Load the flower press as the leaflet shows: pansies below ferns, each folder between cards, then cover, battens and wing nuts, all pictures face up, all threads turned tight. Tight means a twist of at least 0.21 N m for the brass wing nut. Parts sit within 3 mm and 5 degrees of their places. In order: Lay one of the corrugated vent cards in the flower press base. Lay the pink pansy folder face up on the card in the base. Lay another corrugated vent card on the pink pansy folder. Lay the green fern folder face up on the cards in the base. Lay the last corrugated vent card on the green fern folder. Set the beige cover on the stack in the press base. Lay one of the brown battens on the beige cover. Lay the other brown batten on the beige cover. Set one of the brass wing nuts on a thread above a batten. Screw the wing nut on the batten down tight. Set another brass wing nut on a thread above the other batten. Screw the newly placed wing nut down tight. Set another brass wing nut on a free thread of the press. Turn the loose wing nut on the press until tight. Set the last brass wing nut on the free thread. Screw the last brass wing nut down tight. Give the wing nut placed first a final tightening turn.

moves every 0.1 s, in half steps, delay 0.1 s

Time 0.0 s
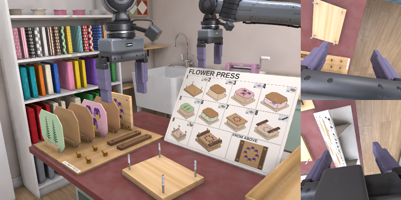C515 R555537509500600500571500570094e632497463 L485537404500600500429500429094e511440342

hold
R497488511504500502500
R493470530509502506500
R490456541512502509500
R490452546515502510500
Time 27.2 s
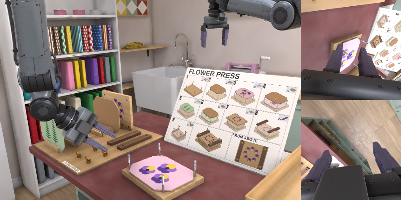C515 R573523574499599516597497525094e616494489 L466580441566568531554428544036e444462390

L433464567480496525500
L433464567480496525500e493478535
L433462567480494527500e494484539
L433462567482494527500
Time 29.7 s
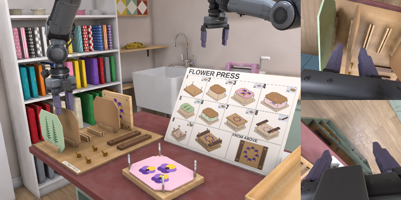C515 R573523574499599516597497525094e616493489 L418573492500600500571500571036e456465441

L500502500
hold
hold
hold
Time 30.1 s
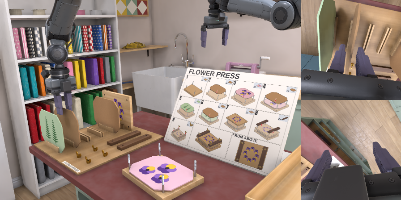C515 R573523574499599516597497525094e616493489 L418573492500600500572500570011e456465441

hold
hold
hold
L500474500
L500446500
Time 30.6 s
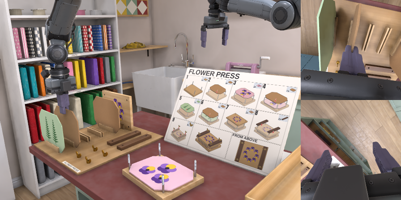C515 R573523574499599516597497525094e616493489 L418572492500600500571500570003e455464439

L498434500500496500500
L505440495499490496500
L530460483500476490500
L550478468500460484500e472482448
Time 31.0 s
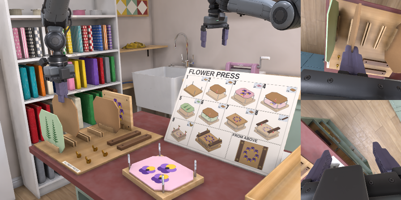C515 R573523574499599516597497525094e616493489 L419559491502600500567499574003e448456431

L570492455496450476500
L585496449492446471500
L591500444487444470500
L589502448487444468500
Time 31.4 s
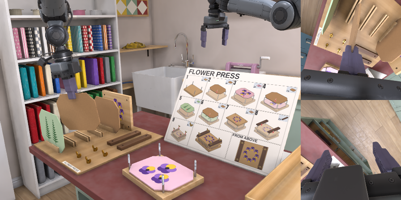C515 R573523574499599516597497525094e616494489 L433557482516599500539494592003e444455421

L587502448484446464500
L585502449480448463500
L580502452478450463500
L576502452478450463500
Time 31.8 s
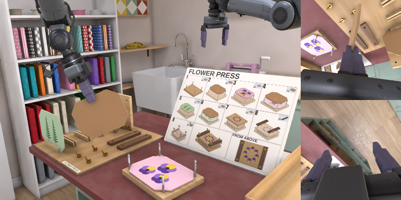C515 R573523574499599516597497525094e616494489 L452557471540592500497501600003e442456410

L571500451476450463500
L567502451474450463500
L562502452474452463500
L557502451472452464500
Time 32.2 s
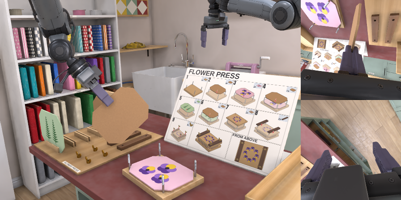C515 R573523574499599516597497525094e616494489 L468557461563578504464524590003e442457400

L553504448472452464500
L548508446472452464500
L542510443471452466500
L538512442469452466500
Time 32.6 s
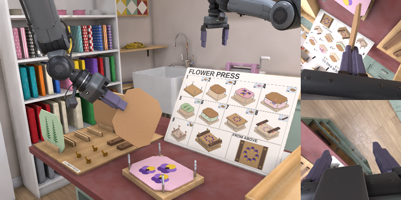C515 R573523574499599516597497525094e616494489 L480558449578561515446554565003e442456390

L533516440469452468500
L531520437469452468500
L524526434467452471500
L522532432467452471500
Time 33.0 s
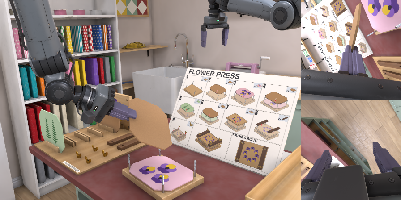C515 R573523574499599516597497525094e616494489 L488562436583546532445579528003e443454382

L517536437472456474500
L514540443474462478500
L510542458479470481500
L510540470483476484500
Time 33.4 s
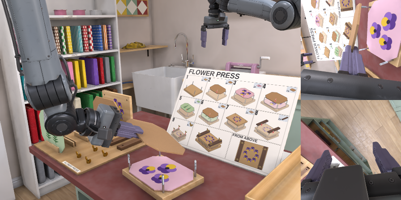C515 R573523574499599516597497525094e616494489 L491569423578539549459591492003e446460376

L508534485486482490500e517538489
L507526493491488493500e512528496
L504514499495494497500e508518497
L502506500e502506500
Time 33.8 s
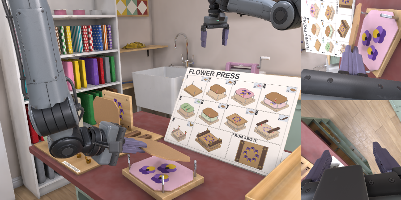C515 R573523574499599516597497525094e616494489 L493577418574538556470593478003e449468374

hold
hold
L507514505502498502500
L514530512
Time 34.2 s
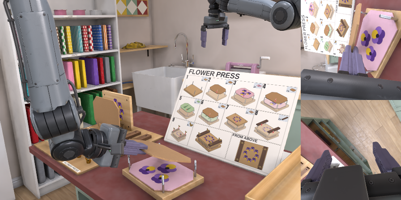C515 R573523574499599516597497525094e616494489 L494577418574538556470593477003e450469374

L516534512
L507530507
L502526502
L502522502500500500533
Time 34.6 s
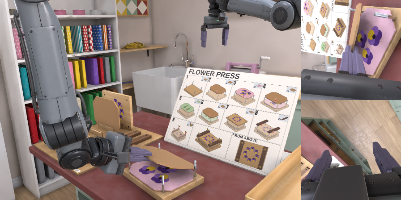C515 R573523574499599516597497525094e616494489 L496584420573538557470593478003e453475374

L500512502
hold
hold
hold
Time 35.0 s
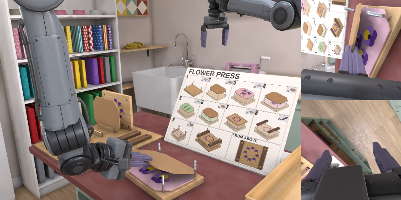C515 R573523574499599516597497525094e616494489 L496587420573537557470593478003e454478374

L500500500
hold
hold
L500502500
